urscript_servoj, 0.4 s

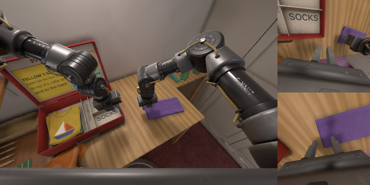R joints 93 -2 -127 90 -59 1 -11, 490 -58 63, 4 -9 -100, 23 -97 10, 46. L joints 106 24 -116 134 -55 -12 31, 405 115 196, 12 -23 -97, 27 -93 25, 19. Torso joints 748. Base. Head 0 52. Camera 126 0 687, 62 0 -79, 0 -100 0
servoj([1.6229, -0.0422, -2.2083, 1.5705, -1.0245, 0.0198, -0.1942]) # right
rq_move(148) # right
servoj([1.8527, 0.4160, -2.0251, 2.3301, -0.9579, -0.2171, 0.5386]) # left
rq_move(212) # left
set_torso([0.748])
set_base([0.000, 0.000, 0.0000])
set_head([0.0021, 0.9063])

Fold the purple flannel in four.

servoj([1.5778, -0.0706, -2.2364, 1.5090, -1.0139, 0.0168, -0.2438]) # right
servoj([1.8521, 0.4188, -2.0254, 2.3309, -0.9570, -0.2178, 0.5363]) # left
set_base([0.000, 0.000, -0.0006])
